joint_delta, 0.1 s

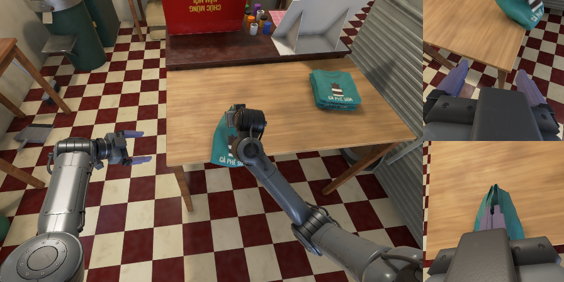R joints 16 15 -9 107 45 -79 -12, 600 -377 933, 65 -30 -70, -42 -91 0, 5. L joints 71 -17 61 13 31 -76 -145, 686 -36 888, 0 -82 -57, -97 15 -21, 93. Torso joints 385. Base. Head -32 56. Camera 220 -38 1507, 47 -30 -83, -53 -85 0

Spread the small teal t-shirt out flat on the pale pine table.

R473518475541528540503498 L500500500500500500500500 B500500500
